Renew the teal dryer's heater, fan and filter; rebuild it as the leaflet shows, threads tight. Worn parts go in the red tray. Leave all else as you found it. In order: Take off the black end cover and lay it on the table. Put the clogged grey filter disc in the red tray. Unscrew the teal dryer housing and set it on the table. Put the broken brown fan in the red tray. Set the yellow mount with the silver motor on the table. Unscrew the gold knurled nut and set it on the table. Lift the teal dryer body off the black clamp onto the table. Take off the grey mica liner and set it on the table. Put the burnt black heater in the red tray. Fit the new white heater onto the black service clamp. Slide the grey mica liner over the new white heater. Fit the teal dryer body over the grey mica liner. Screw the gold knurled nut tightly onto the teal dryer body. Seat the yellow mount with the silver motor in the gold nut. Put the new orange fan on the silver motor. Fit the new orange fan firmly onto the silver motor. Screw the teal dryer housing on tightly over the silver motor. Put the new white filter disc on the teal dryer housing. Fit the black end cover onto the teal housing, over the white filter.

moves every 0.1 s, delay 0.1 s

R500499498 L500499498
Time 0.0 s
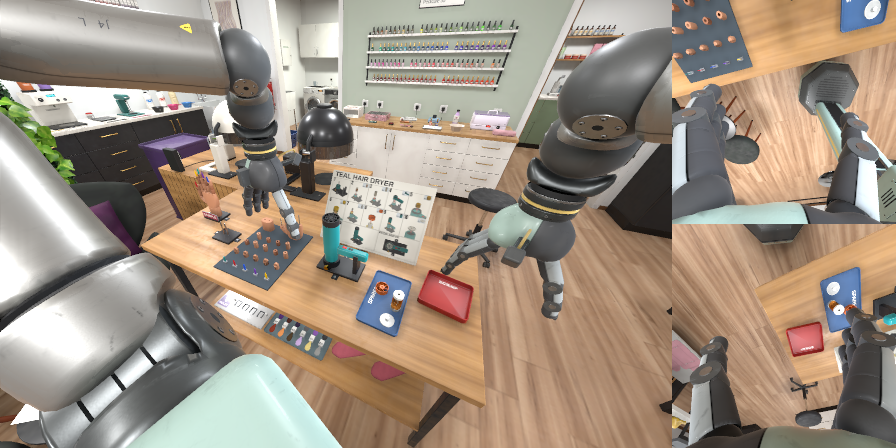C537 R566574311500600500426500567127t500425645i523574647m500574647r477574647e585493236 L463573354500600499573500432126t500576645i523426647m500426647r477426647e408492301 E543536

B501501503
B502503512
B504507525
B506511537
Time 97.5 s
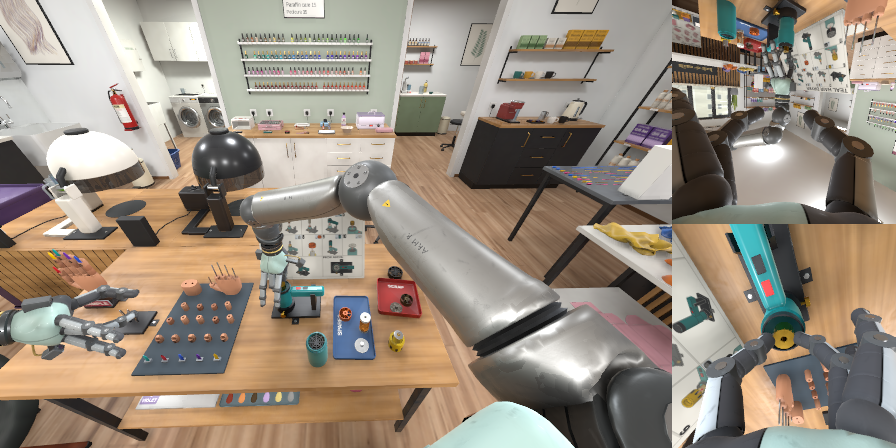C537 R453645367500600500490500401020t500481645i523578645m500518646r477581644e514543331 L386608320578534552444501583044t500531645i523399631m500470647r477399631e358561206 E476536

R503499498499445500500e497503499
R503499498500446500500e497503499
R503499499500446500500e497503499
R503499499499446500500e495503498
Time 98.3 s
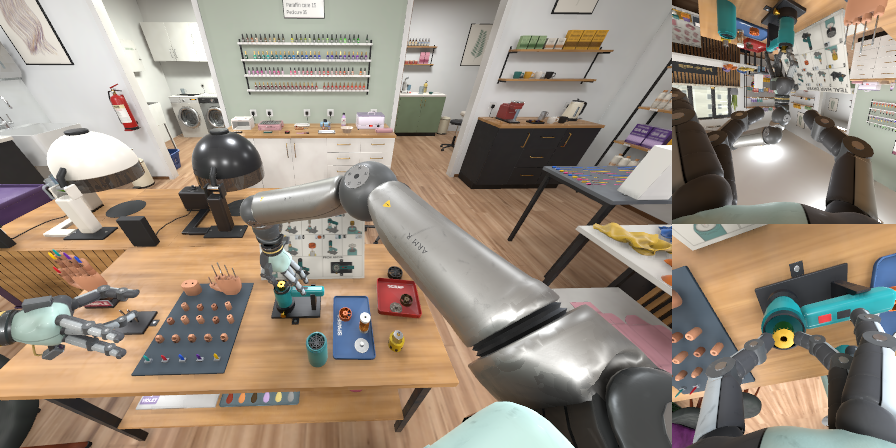C537 R453645367500600500600500496020t500480645i523578645m500518646r477581644e514543331 L386608320578534552444500583044t500531645i523399631m500470647r477399631e358561206 E476536

R503499499499445500500e495503498
R502498499500446500500
R502498499500449501500
R502498499500468500500
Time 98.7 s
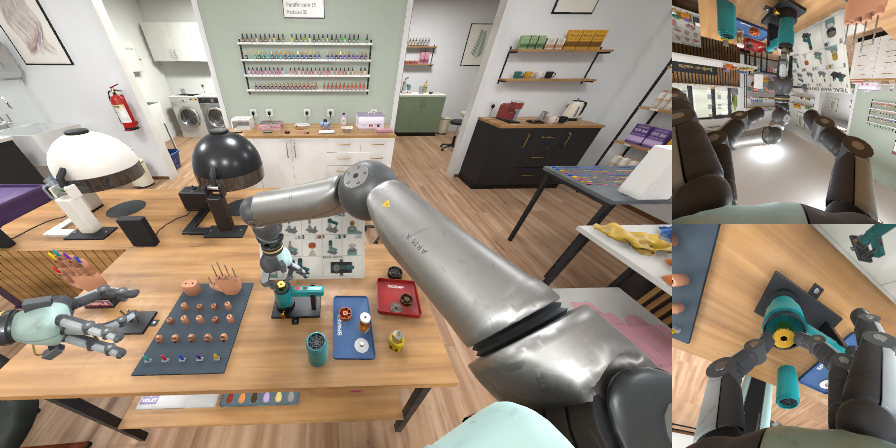C537 R453645367501600500570500571020t500480645i523578645m500518646r477581644e513542331 L386608320578534552444500583044t500531645i523399631m500470647r477399631e358561206 E476536

R502499499500488500500
hold
hold
Rt500509497m500488496
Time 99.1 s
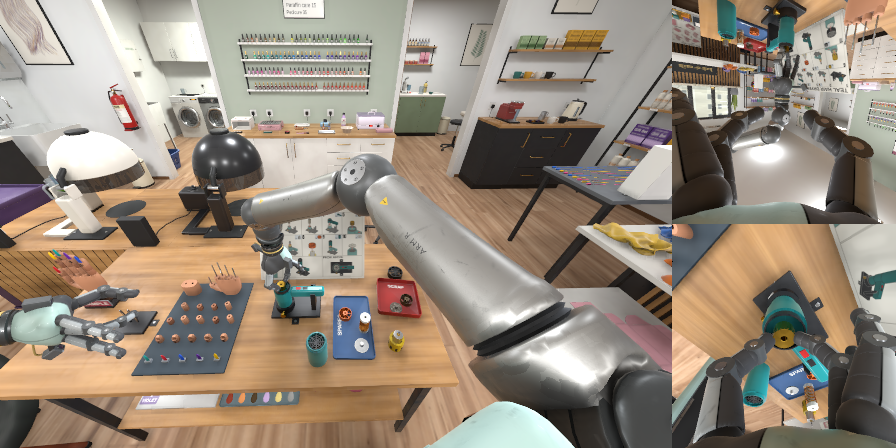C537 R453645367500600500547500588020t500481645i523578645m500518646r477581644e513540330 L386608321578534552444500583044t500531645i523399631m500470647r477399631e358561206 E476536

R503499499500500500500t500503499m500496499
Rt500499500m500501500
R502499499500501500500
R502499500500509500500t500499500
R502499500500518500500t500499500m500500499
R502500500501525500500t500497500m500503500
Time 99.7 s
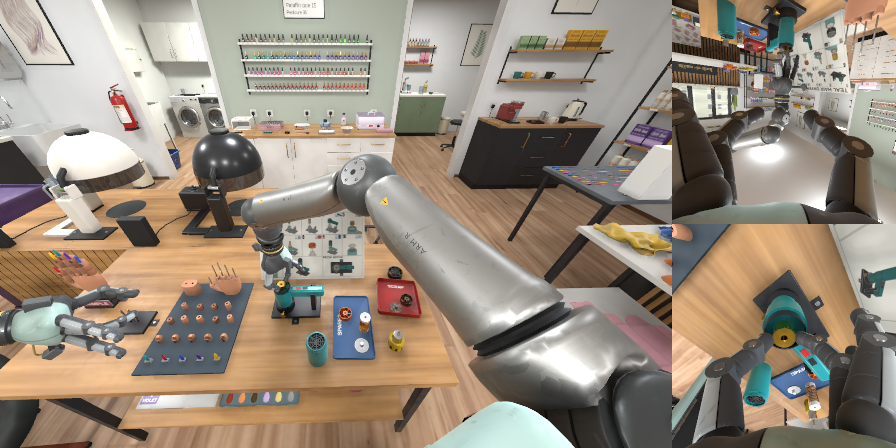C537 R453645367500600500552500586024t500479645i523578645m500520647r477581644e513540330 L386608321578534552444500583044t500531645i523399631m500470647r477399631e358561207 E476536

R501500499501530500500t500494500i500508496m500505500r500507496
R501499499500537500500t500494499i500514492r500512493
R502499499500542500500i500519488r500516489
R502500499501548500500t500499500i500515490r500514490
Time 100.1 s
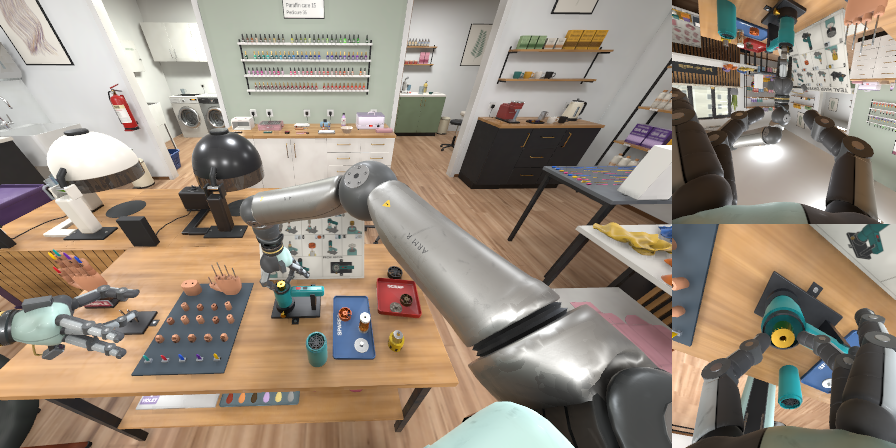C537 R453645367500600500584500554032t500474645i523584642m500523647r477586641e513543331 L386608321578534552444500583044t500531645i523399631m500470647r477399631e357561207 E476536

R502499499501552500500i500511492
R502499499500554500500t500501500i500507495r500506495
R502499499500555500500r500503497
R501500498501555500500i500502498r500502498e497508498
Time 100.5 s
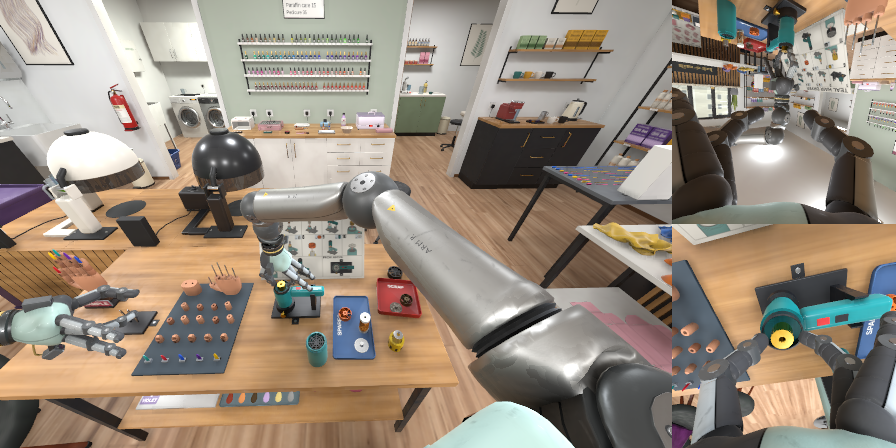C537 R453645367500600500598500482034t500473645i523600631m500524647r477601631e515549333 L386608321578534552444500583044t500531645i523399631m500470647r477399631e357561207 E476536

R501500498501555500500i500501499r500503497e496501498
R501499499501554500500e495500497 Le501501503
R502500499500554500500
R502499499500555500500e497504497
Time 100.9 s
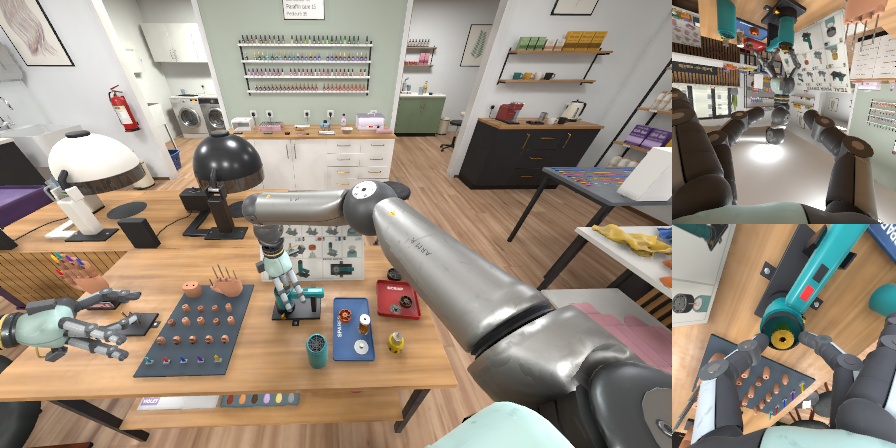C537 R453646367500600500554500416034t500473645i523602630m500524647r477600632e515552333 L386609321578534552444500583044t500531645i523399631m500470647r477399631e357561207 E476536

R501497500501555500500e496498498
R501499499501555500500e496500498
R502499498500555500500e496501498
R502499499500555500500e495501497
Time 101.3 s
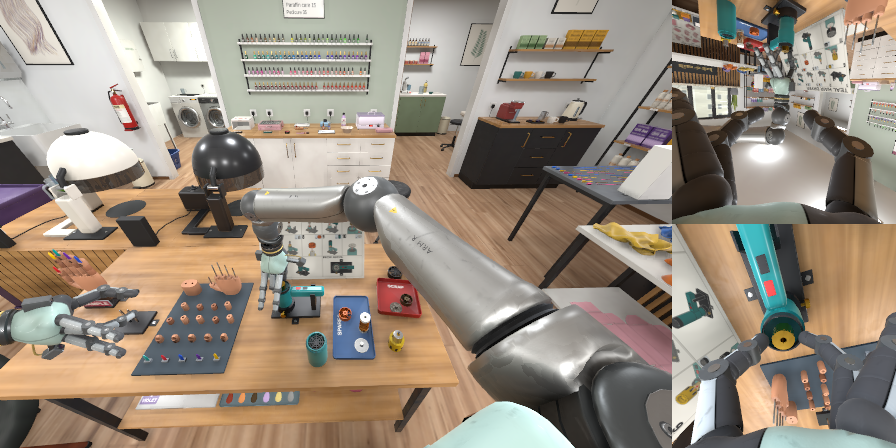C537 R453644367500600500475500403034t500473645i523602629m500524647r477600632e516550333 L386608321578534552444500583044t500531645i523399631m500470647r477399631e357561206 E476536

R501499499500555500500e495501498
R501500499500555500500
R502499499501554500500e497502498
R503499499501555500500e496499498
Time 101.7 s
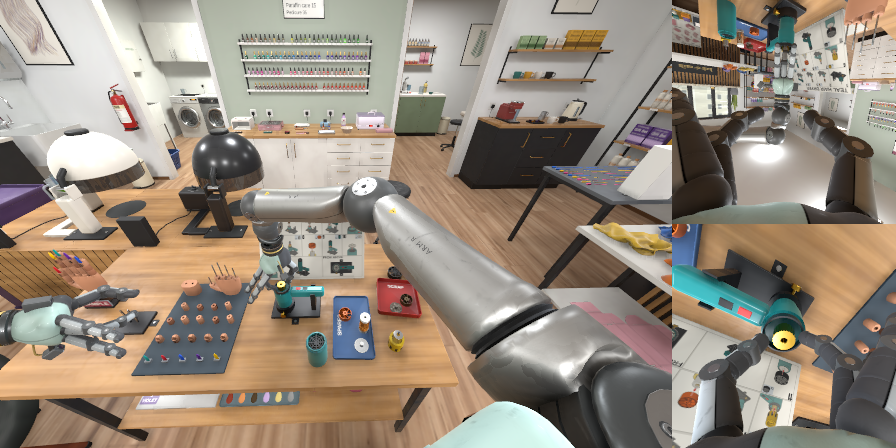C537 R453645367500600500412500453034t500473645i523602629m500524647r477600632e515551333 L386608321578534552444500583044t500531645i523399631m500470647r477399631e357561207 E476536

R502499499501556500500e496500498 Le500501504
R502501499500555500500e496503499
R501500499500555500500e496503499
R501497500501554500500e496499498
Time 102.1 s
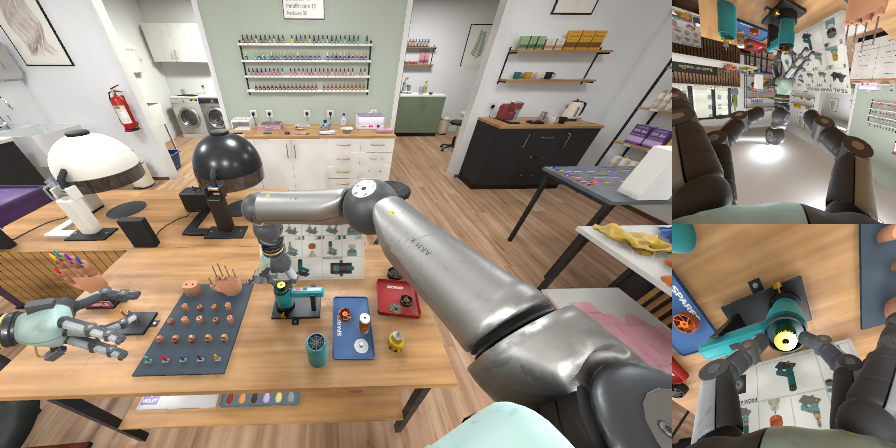C537 R453646367500600500405500533033t500473645i523602629m500524646r477600632e515551333 L386609320578534552444501583044t500531645i523399631m500470647r477399631e357561207 E476536

R502499499501555500500
R502499499501555500500e497509499
R503499499500551500500
R502499499500532500500
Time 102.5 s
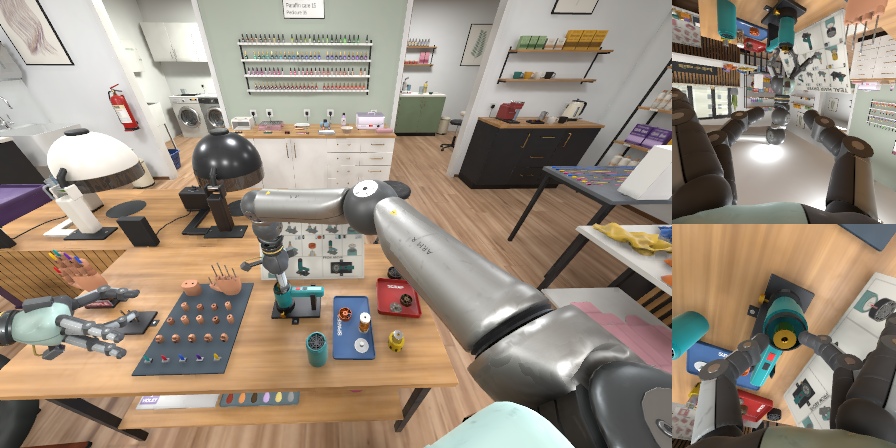C537 R453645367500600500459500591033t500473645i523602629m500524647r477600632e515552333 L386608321578534552444500583044t500531645i523399631m500470647r477399631e357561207 E476536

R502500499500511500500
hold
hold
Rt500501500m500498500r500503497
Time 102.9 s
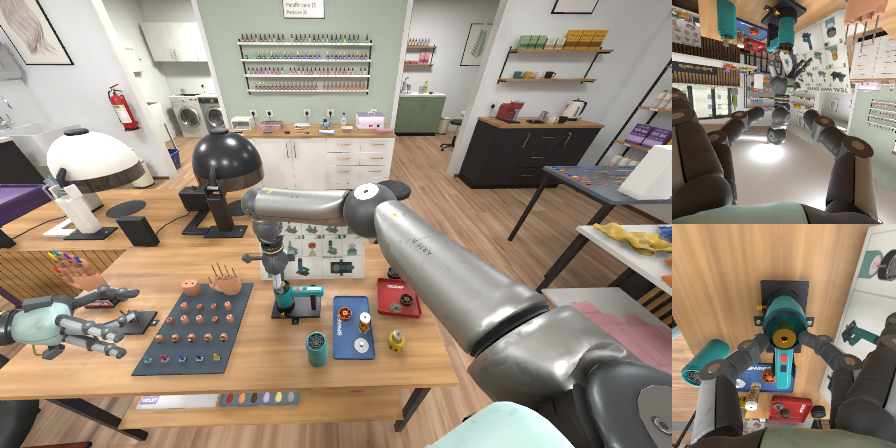C537 R453645367500600500487500599033t500473645i523602629m500524647r477600632e516554333 L386608321578534552444500583044t500531645i523399631m500470647r477399631e357561207 E476536

Rt500505500m500495500
Rt500508500m500492500
Rt500511500m500490500
Rt500501500m500497499r500503497
Rt500503498i500497503m500492496r500501499
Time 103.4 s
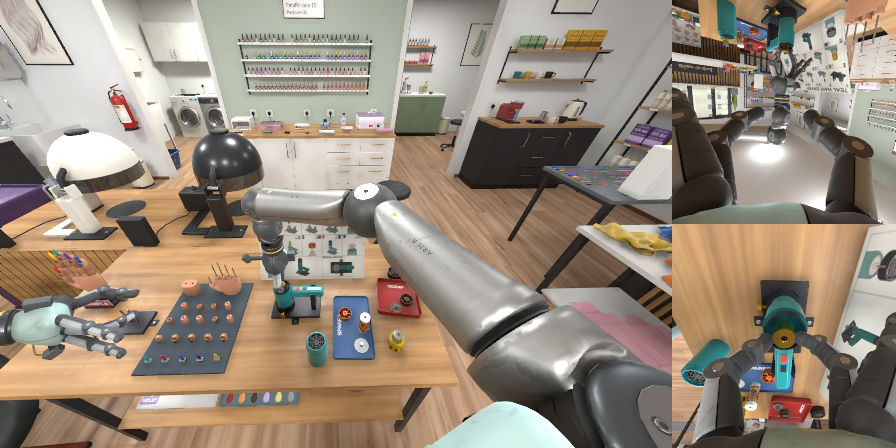C537 R453645367500600500487500599022t500479645i523602629m500519647r477599632e516554333 L386608321578534552444500583044t500531645i523399631m500470647r477399631e357561207 E476536

Rt500506497i500494505m500486494r500498502
Rt500508496i500494505m500485494r500495504
R501498498500499500500t500510497i500494505m500484495r500494504
R501498498500492500500i500494505r500494504
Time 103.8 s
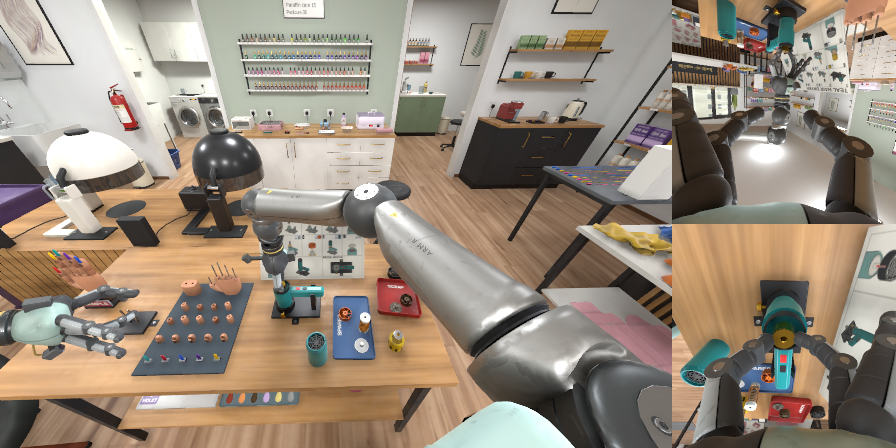C537 R453645367500600500487500599021t500480644i523599633m500518646r477597634e516554333 L386608321578534552444500583044t500531645i523399631m500470647r477399631e358561206 E476536

R501498499500483500500t500509497i500493505m500484494r500494504
R501498499500475501500i500494504r500493504
R501499499500470501500r500493504e497493498
R501499499500464500500i500496503r500494503
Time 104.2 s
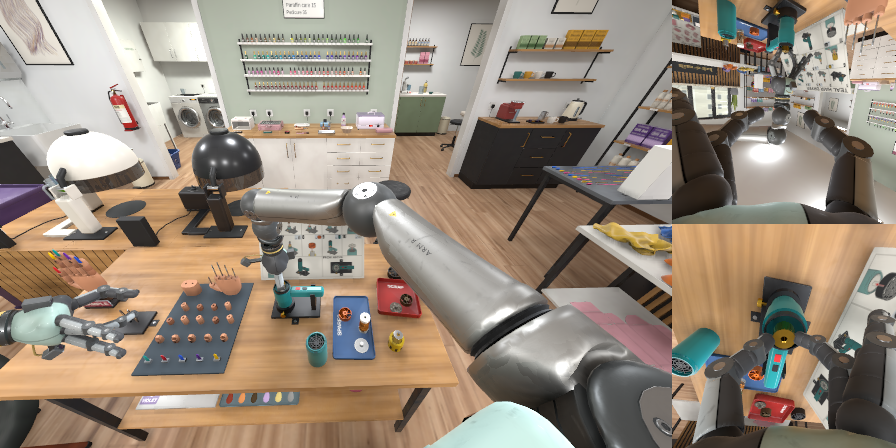C537 R453645367500600500465500594020t500480644i523590639m500518646r477589640e515553333 L386608320578534552444500583044t500531645i523399631m500470647r477399631e357561206 E476536

R501498498500458500500i500495503r500494503
R501498498499452500500
R501498499499448500500i500499500r500495502e493489496
R501498498499445500500i500499500
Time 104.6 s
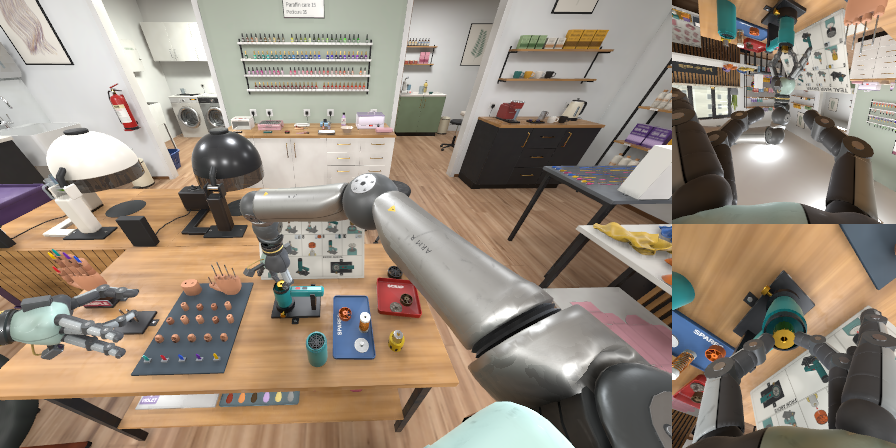C537 R453644367500600500417500556020t500480644i523585642m500518646r477581644e515548332 L386607320578534552444501583044t500531645i523399631m500470647r477399631e357561206 E476536

R501498498499445501500i500498501
R501499498499445501500i500496502e495495497
R502498498500446500500e496499498
R502498498500445500500e496501498
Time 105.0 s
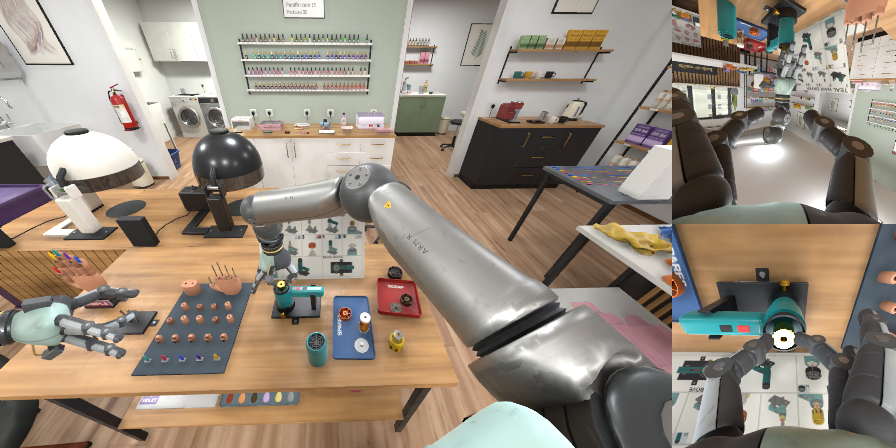C537 R453645367500600500402500478020t500480644i523583643m500517646r477578645e514544331 L386608320578534552444500583044t500531645i523399631m500470647r477399631e358561206 E476536

R502499498499445500500i500497501e496501498
R502498498499445500500e497503499
R502498498500445500500e497503499
R502499498500445500500i500498501e495503498
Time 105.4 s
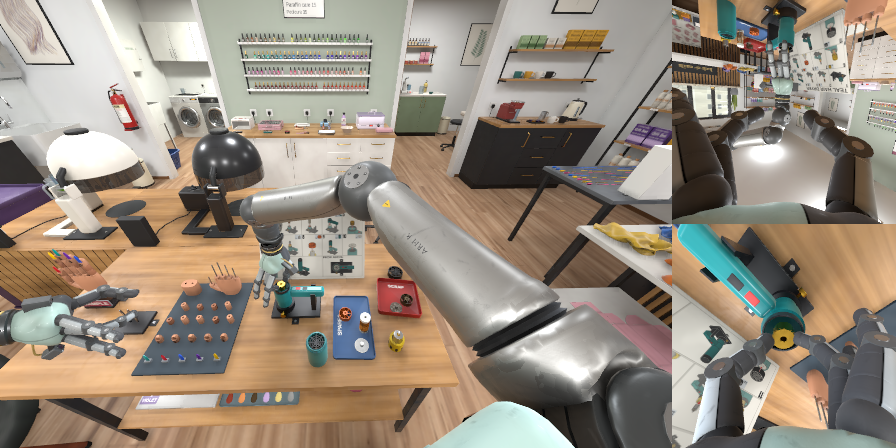C537 R453645367500600500450500413020t500480644i523579645m500517646r477578645e513543331 L386608320578534552444501583044t500531645i523399631m500470647r477399631e358561206 E476536

R502498498500445500500e495503498
R503498498499445500500e497503499
R503498498499446500500e498501499
R503498499500446500500e498501499
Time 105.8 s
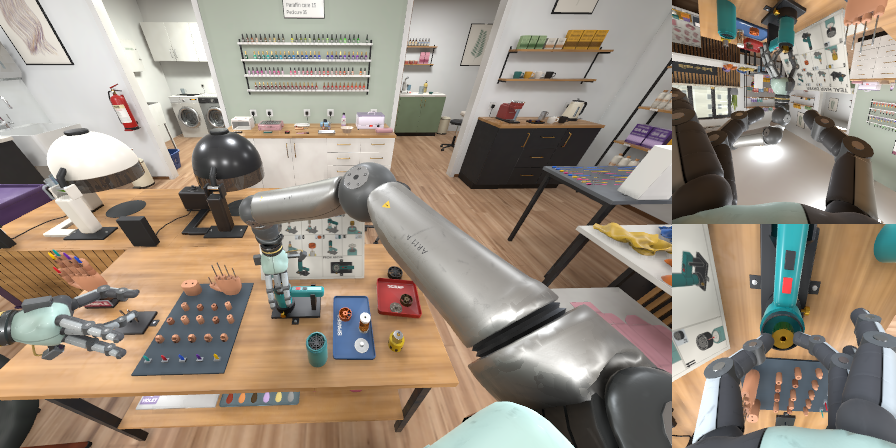C537 R453645367500600500530500405020t500479644i523578645m500517646r477578645e513544331 L386608320578534552444500583044t500531645i523399631m500470647r477399631e358561206 E476536

R502498499500445501500m500486495e497503499
R502498499499445500500
R503498499499445500500e496501498
R502498499500446500500e499505500
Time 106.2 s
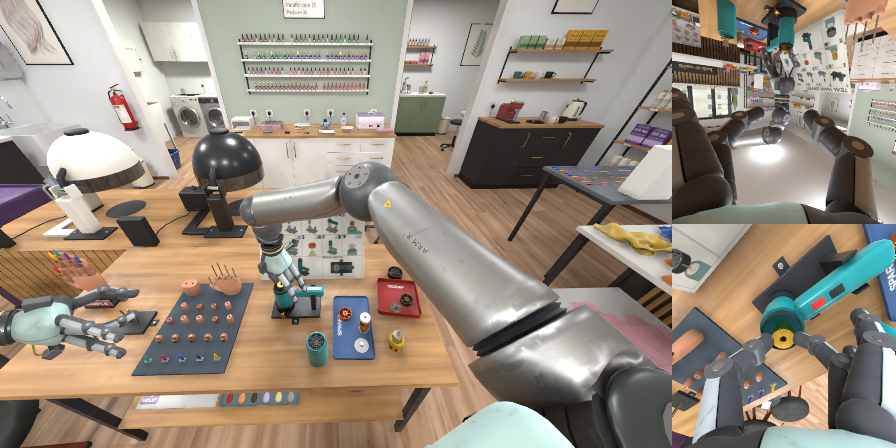C537 R453645367500600500590499457020t500479644i523577645m500517646r477578645e513543331 L386608320578534552444500583044t500531645i523399631m500470647r477399631e357561206 E476536

R502499499500445501500e499503500
R502498499499445501500e496499498
R502498499499444500500e496500498
R502498499500445500500
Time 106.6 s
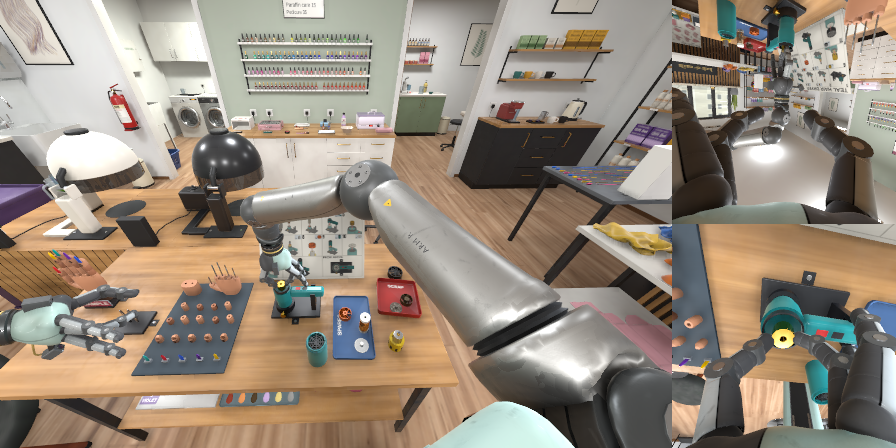C537 R453644367500600500593500536020t500480644i523577645m500517646r477578645e513542331 L386608321578534552444500583044t500531645i523399631m500470647r477399631e357561206 E476536

R502498499500450500500
R502498499500467500500
hold
hold
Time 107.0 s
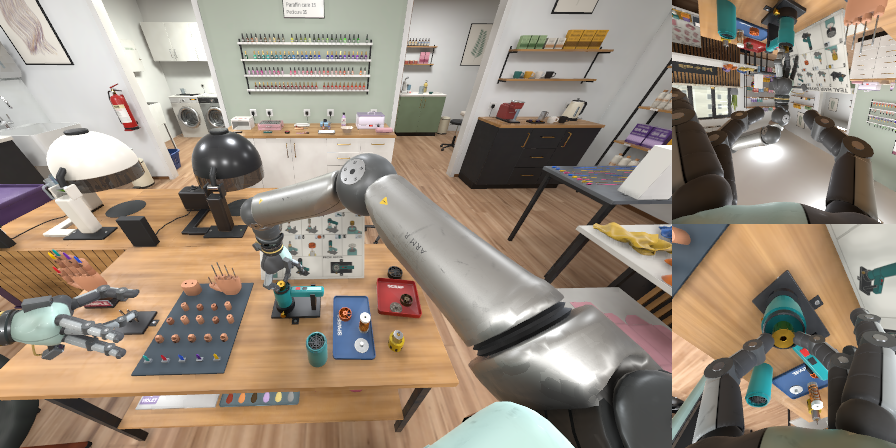C537 R453644367501600500552499586020t500480644i523577645m500517647r477578645e512539330 L386608320578534552444500583044t500531645i523399631m500470647r477399631e358561206 E476536

hold
R502498499500500501500t500505498m500492497
Rt500501500m500500501
R502498499500499500500t500499500m500501500
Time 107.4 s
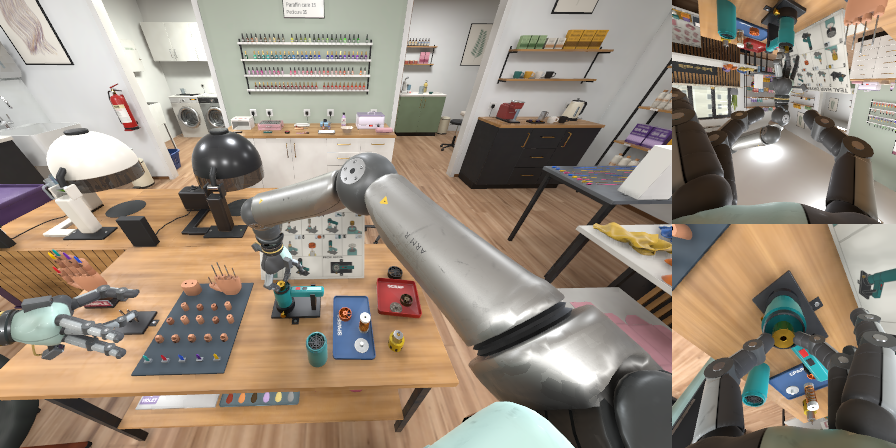C537 R453644367500600500548500588020t500480644i523577645m500517647r477578645e513539330 L386608320578534552444500583044t500531645i523399631m500470647r477399631e358561206 E476536

R502499499500501500500t500499500
R501500499500509500500t500499500m500500499
R501500500500518500500t500498500m500501500
R501500500500525500500t500496500m500504500
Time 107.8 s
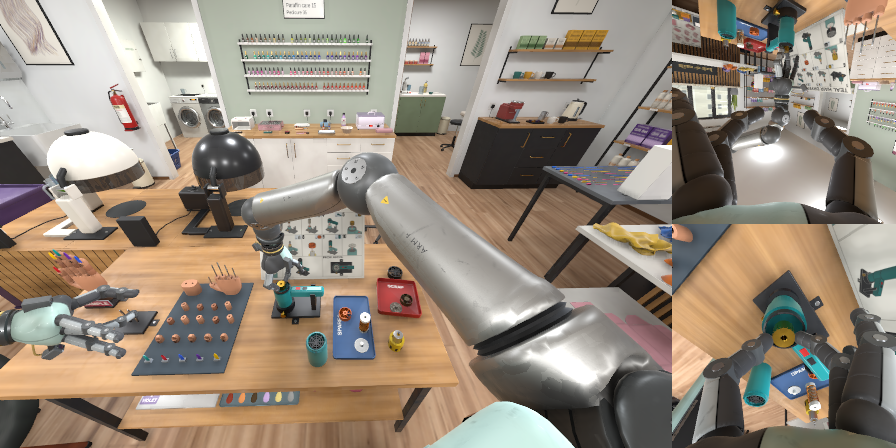C537 R453644367500600500552500585024t500478645i523577645m500520647r477578645e513539330 L386608321578534552444500583044t500531645i523399631m500470647r477399631e357561207 E476536

R501500499500531500500t500496500
R502500499500536500500i500508496m500504500r500508496
R502499499501541500500t500499500i500514492r500514492
R502499499501547500500i500514492r500514492
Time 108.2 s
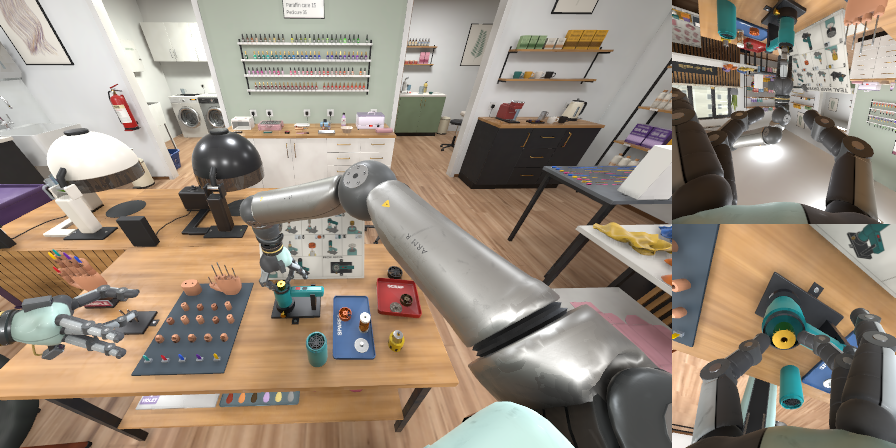C537 R453645367500600500584500554031t500475645i523579645m500523647r477579644e513543331 L386608321578534552444500583044t500531645i523399631m500470647r477399631e358561207 E476536

R501499498500552500500i500513491r500513492
R502500498500555500500i500512492r500510493
R502499499501554499500t500499500i500509493r500509494
R502499499501555499500i500507495r500506495e496508500
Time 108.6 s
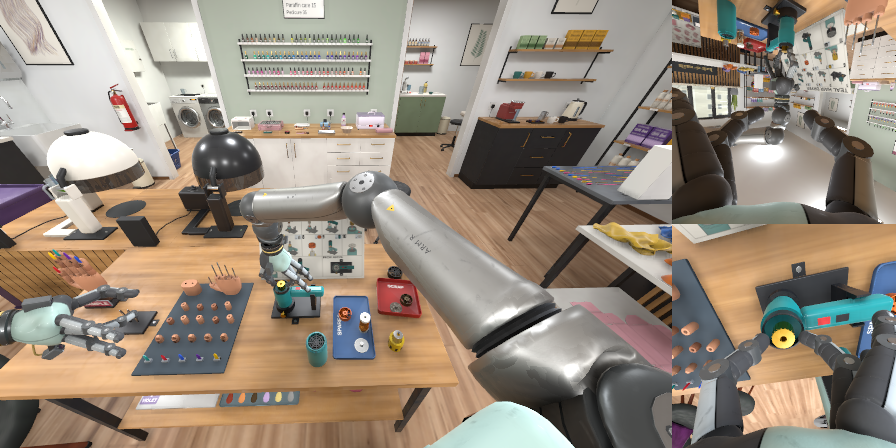C537 R453644367500600500598500482033t500474645i523596635m500524647r477596635e515548333 L386608321578534552444500583044t500531645i523399631m500470647r477399631e357561207 E476536

R501499499501554500500e496504498
R501499499501555500500r500502498e496502499
R501499498500554500500e496502499
R501499499500555500500e495500499
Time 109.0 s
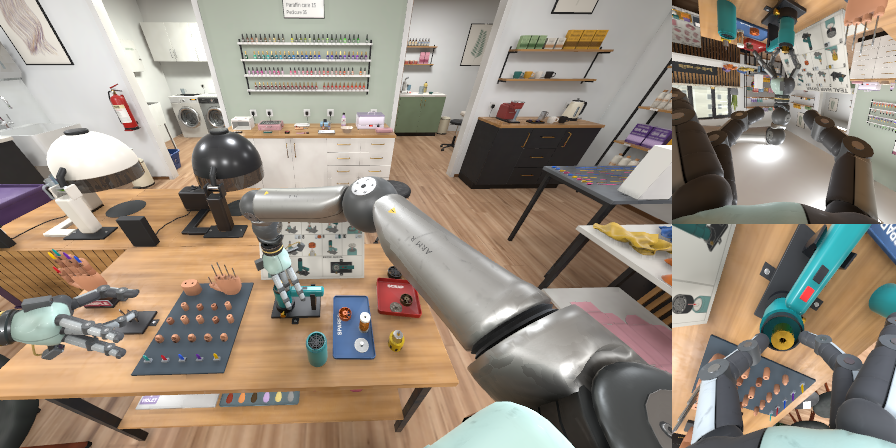C537 R453644367500600500553500415033t500474645i523602629m500524647r477602630e515550333 L386608321578534552444501583044t500531645i523399631m500470647r477399631e357561207 E476536

R502500499501556500500e497502499
R502499499501554500500e497501498
R502499499500555500500e497502500
R501498499500554500500e496502499
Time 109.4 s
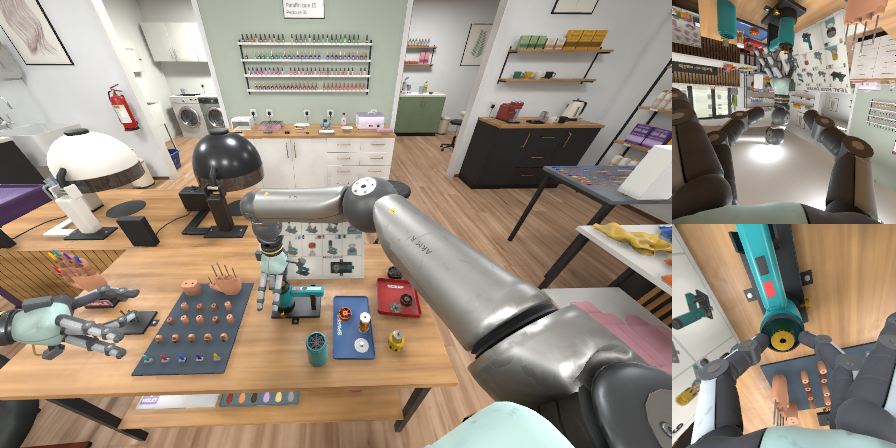C537 R453645367500600500484500401033t500474645i523603629m500524647r477602629e515550333 L386608321578534552444500583044t500531645i523399631m500470647r477399631e357561207 E476536

R501500499501555500500e496502499
R501499499501555500500e496503497
R502499499500555500500e496502498
R502500499500555500500e496501499
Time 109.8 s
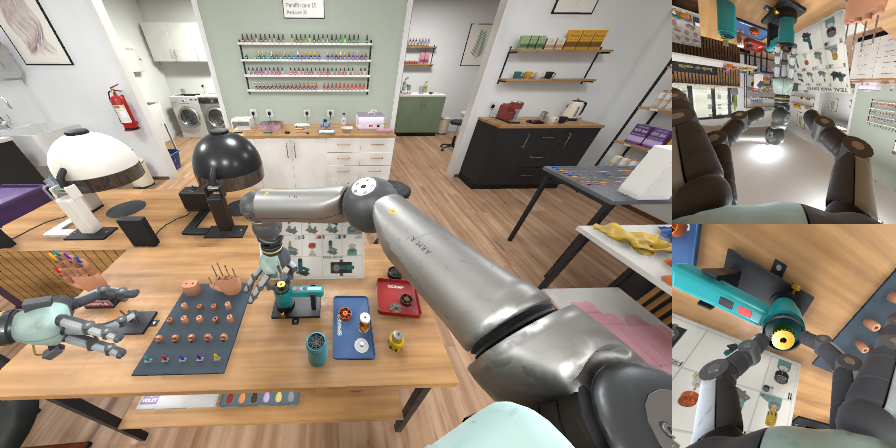C537 R452645367500600500417500444034t500474645i523603629m500524647r477602629e515551333 L386608321578534552444500583044t500531645i523399631m500470647r477399631e357561207 E476536

R502499499501555500500e497502498
R502499499501555500500e497503498
R502499499501554500500e496503497
R501498500501555500500e495501498
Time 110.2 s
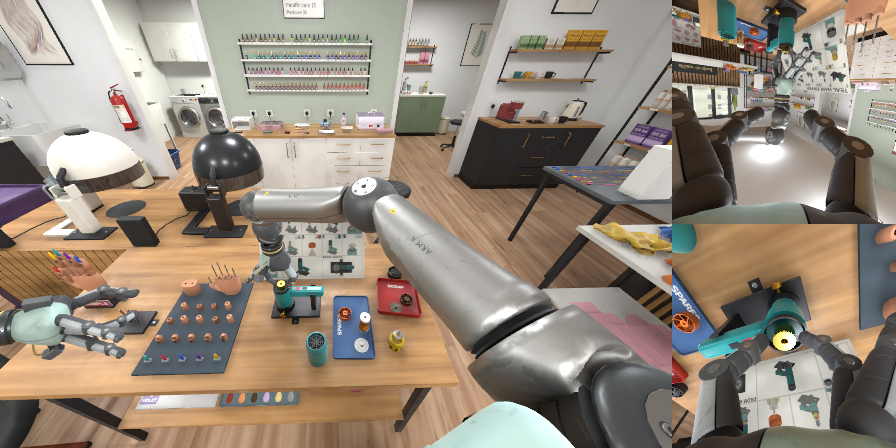C537 R453644367500600500405500532033t500474645i523603629m500524647r477602629e515550333 L386608321578534552444501583044t500531645i523399631m500470647r477399631e357561207 E476536

R502499499500554500500e496502499
R502500499500554500500
R502499499501551500500
R502500499501532500500
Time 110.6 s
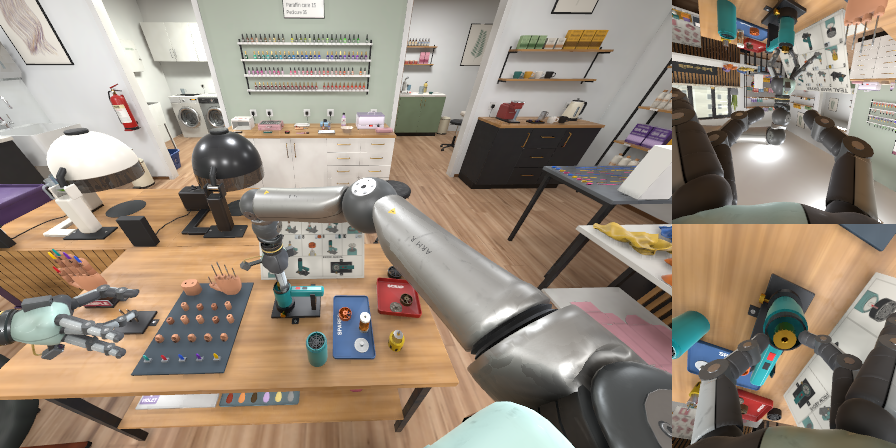C537 R453644367500600500459500591033t500474645i523603629m500524647r477602629e515552333 L386608321578534552444500583044t500531645i523399631m500470647r477399631e358561207 E476536

R502499499500512500500
hold
hold
Rt500501500m500497500
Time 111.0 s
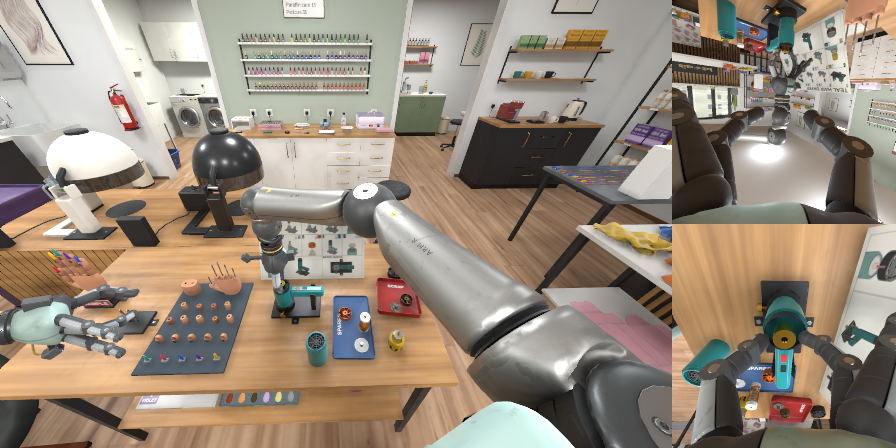C537 R453644367500600500487500599033t500474645i523603629m500524647r477602629e515554333 L386607321578534552444500583044t500531645i523399631m500470647r477399631e357561206 E476536

Rt500505500m500494500
Rt500508500m500491500
Rt500511500m500494500
Rt500502500m500498499
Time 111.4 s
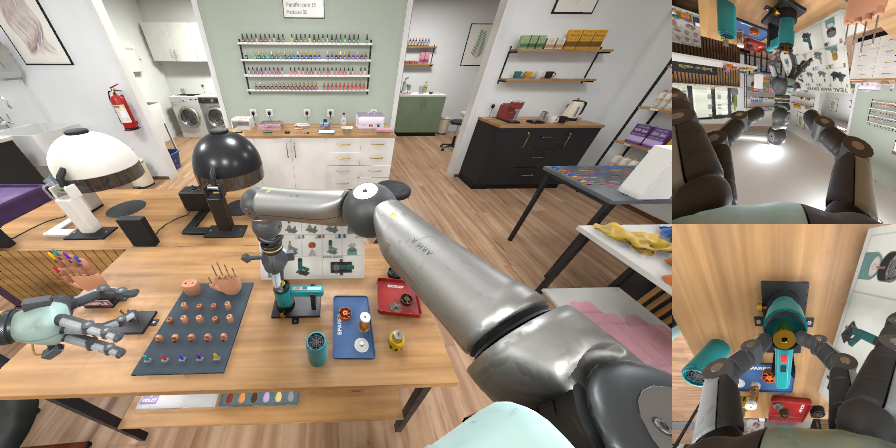C537 R453644367500600500487500599024t500478645i523603629m500519647r477602629e515554333 L386607321578534552444500583044t500531645i523399631m500470647r477399631e357561206 E476536

Rt500501499i500498501m500493497r500499502
Rt500504497i500495504m500486494r500496504
Rt500508496i500494505m500482493r500494505
R502499498500499500500i500494505m500484494r500492506
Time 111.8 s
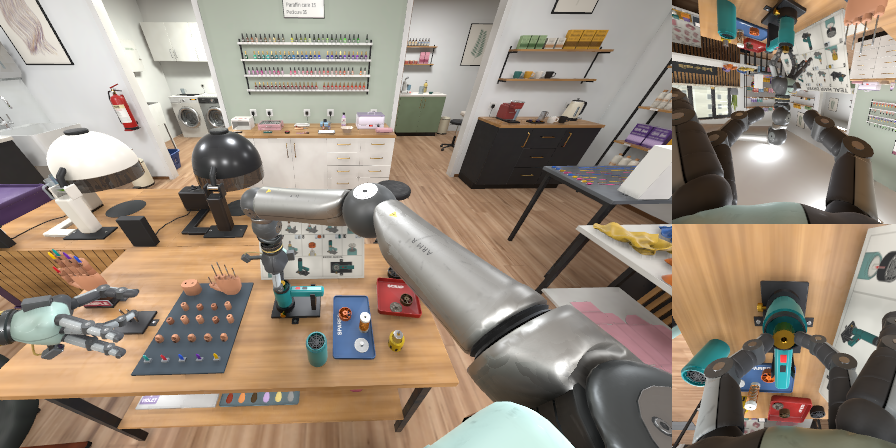C537 R453644367500600500487500599021t500480644i523599632m500518646r477601631e515554333 L386608321578534552444500583044t500531645i523399631m500470647r477399631e357561206 E476536

R502499498500492500500t500509497i500494505m500484494r500492506
R502498498500483501500i500493505r500495503e496494498
R502498498500475501500i500493504r500498501 Le500498504
R502499498500469500500i500493504m500483494
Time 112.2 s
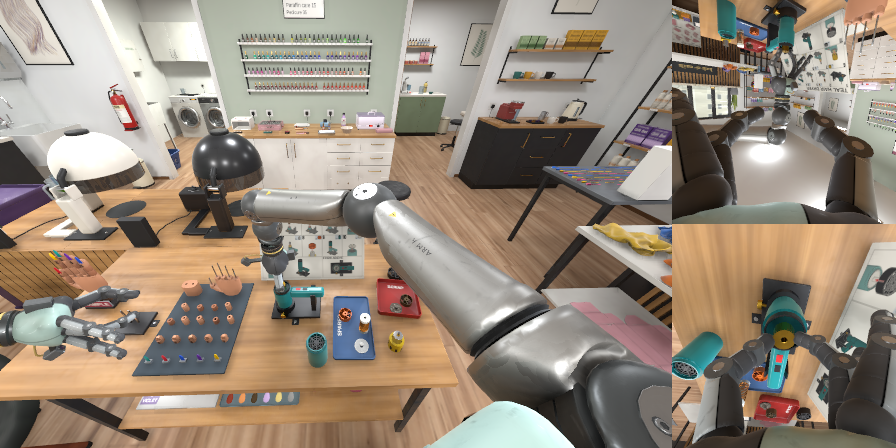C537 R453646367500600500470500595020t500480644i523592638m500518646r477587641e515554333 L386609320578534552444500583044t500531645i523399631m500470647r477399631e358562206 E476536

R502499499500464500500i500493504e494492496
R501499499499458500500i500493504
R501499498499452500500i500493504r500504497
R502499499500448500500i500494503
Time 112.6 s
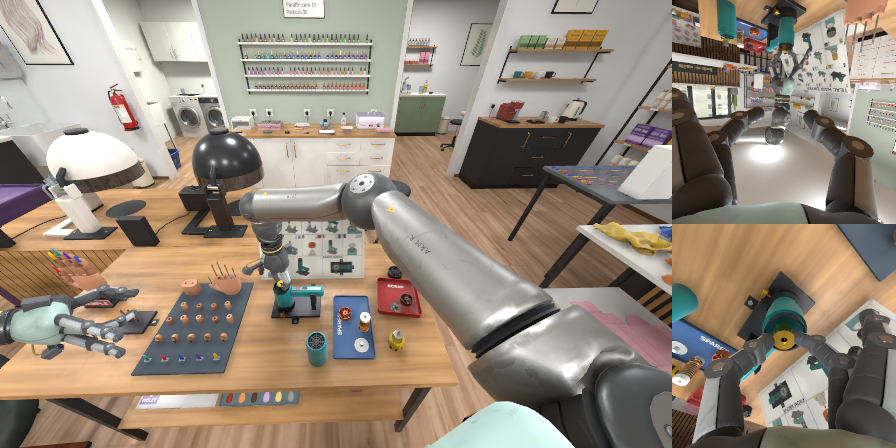C537 R453644367500600500422500563020t500480644i523583642m500518646r477584643e515549332 L386607321578534552444500583044t500531645i523399631m500470647r477399631e357561206 E476536

R502499498500446501500
R502499498499445501500
R502499499499445500500
R501499498500445500500e494498497
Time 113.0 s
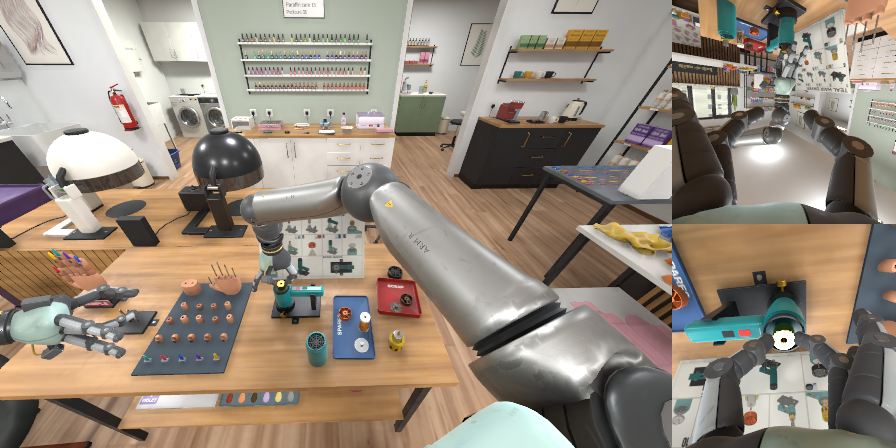C537 R453644367500600500401500488020t500480644i523579645m500518646r477584643e514544332 L386607321578534552444500583044t500531645i523399631m500470647r477399631e357560206 E476536

R501499498500445500500e497502499
R502499499499445500500e496506499
R502499499499445500500e497504499
R502499498500446500500e496501498
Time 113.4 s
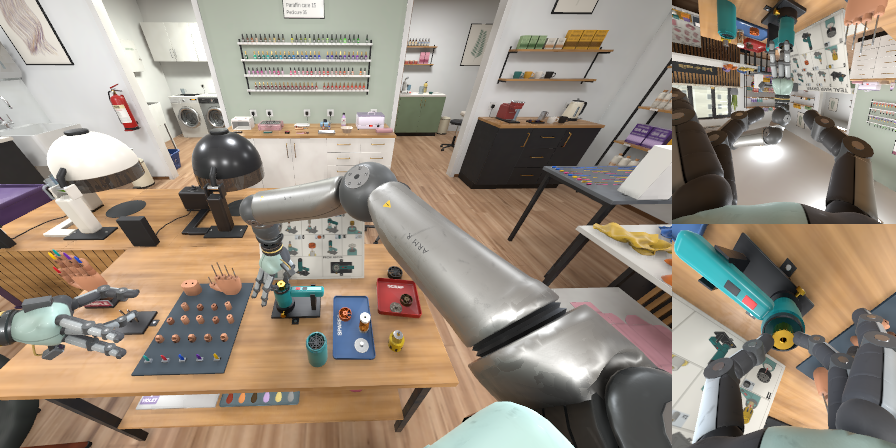C537 R452645367500600500442500419020t500480644i523579645m500517646r477584643e513543331 L386608321578534552444500583044t500531645i523399631m500470647r477399631e357561206 E476536

R502499498500445500500e496500498
R502499499499445500500e495502498
R502499499499445500500e497503499
R502499499500445501500e497504499
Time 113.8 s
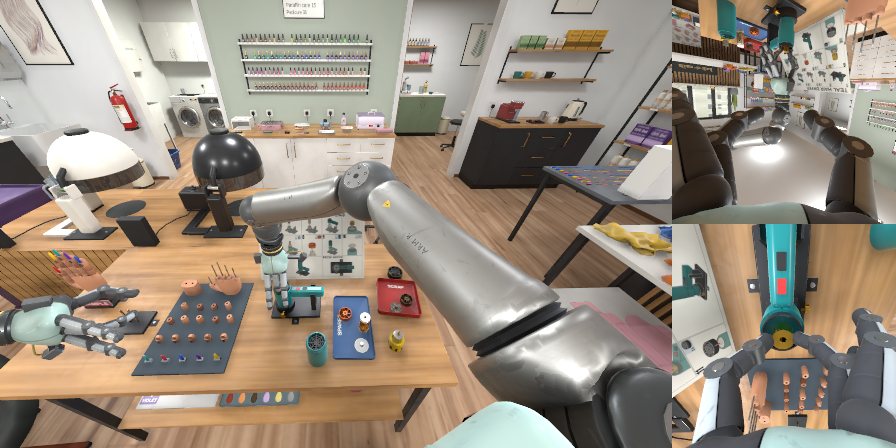C537 R453645367500600500520500402020t500479644i523579645m500517646r477584643e513543331 L386608321578534552444500583044t500531645i523399631m500470647r477399631e357561206 E476536

R502499499500445501500e497503499
R502499499499445500500e495503498
R502499499499446500500e495503498
R502499499500445500500e495503498
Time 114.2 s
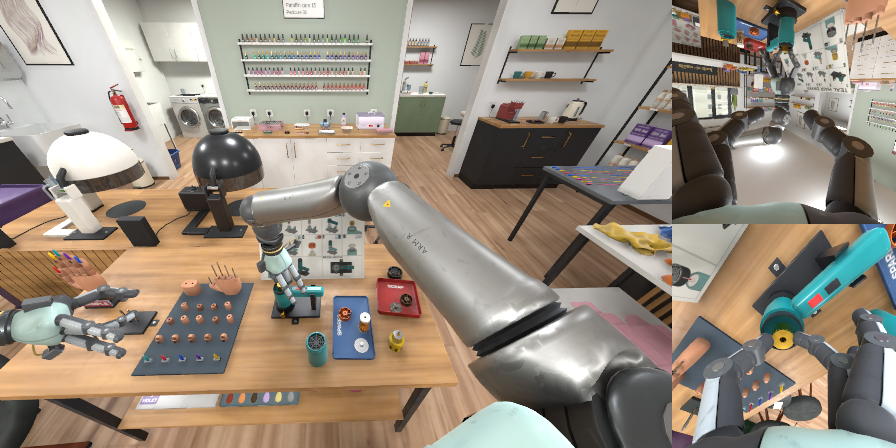C537 R453644367500600499585499447020t500479644i523579645m500517646r477584643e513543331 L386608321578534552444500583044t500531645i523399631m500470647r477399631e357561206 E476536

R502499499500444500500e497503499
R501499499500446501500e497503499
R501499499499446501500e498501499
R501499499499445500500e495498497
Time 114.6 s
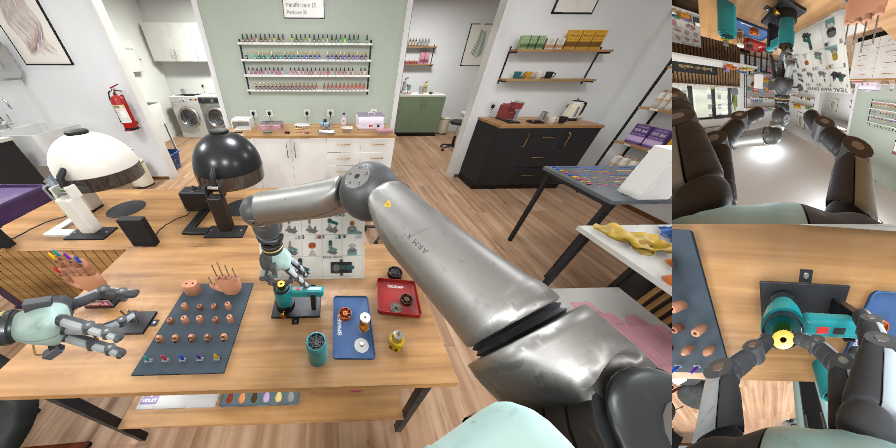C537 R453644367500600500599500516020t500479644i523579645m500517646r477584643e514543331 L386608321578534552444500583044t500531645i523399631m500470647r477399631e357561206 E476536

R501499499500444500500
R501498499500448500500
R501499498500468500500
hold
